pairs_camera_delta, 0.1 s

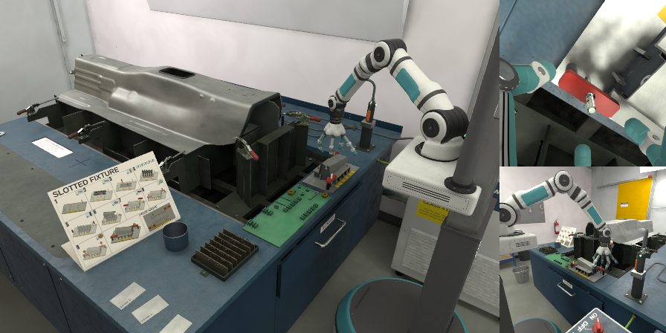R 423 -86 1957, 2 88 47, -82 28 -50, 88, tips 0 -52 147, 113 -36 129, 31 43 147, -30 42 146, -113 -36 129. Base. Camera 996, 0 -87 -50

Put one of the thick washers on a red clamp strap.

position x=+0 y=-25 z=-20 grip=-8 thumb thumb_x=+0 thumb_y=+6 thumb_z=+0 index index_x=+0 index_y=+0 index_z=+0 middle middle_x=-3 middle_y=-4 middle_z=+0 ring ring_x=+3 ring_y=-4 ring_z=+0 little little_x=+0 little_y=+0 little_z=+0 | base forward=+0 left=+0 turn_left=+0.0
